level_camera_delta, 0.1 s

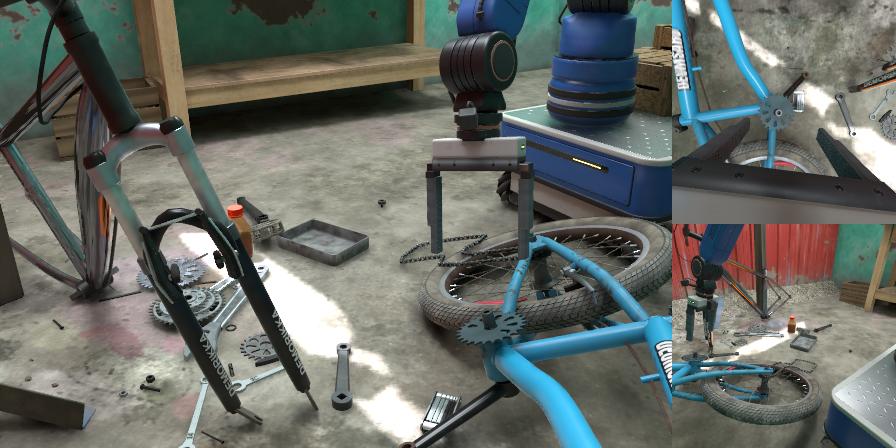R 200 422 887, 0 97 -25, -87 12 48, 124. Camera 691, -2 39 92, 100 4 0

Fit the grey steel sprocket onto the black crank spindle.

done
